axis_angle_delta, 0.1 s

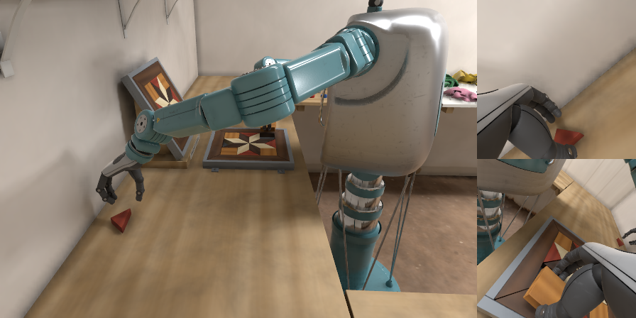R 401 -37 69, -4 -10 -99, -39 92 -8, 52, tips 15 13 124, 21 80 125, 4 80 125. L 472 604 65, 0 -1 -100, -83 -56 1, 50, tips 15 -15 125, 21 -79 125, 4 -80 125. Base. Camera -129 998 519, 48 -74 -47, -84 -54 0

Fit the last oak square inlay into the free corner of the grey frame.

right position: -1.0 2.4 -0.6; rotation: -0.12 0.03 0.99 5.5; gripper: 3.8; thumb: 0.1 1.6 -0.2; index: 0.0 -1.0 -0.1; middle: 0.0 -0.6 -0.1
left position: 0.1 2.6 -1.5; rotation: 0.31 0.01 0.95 0.4; gripper: 5.0; thumb: 0.0 0.0 0.0; index: 0.0 0.0 0.0; middle: 0.0 -0.1 0.0
base: 0.0 0.0 0.0
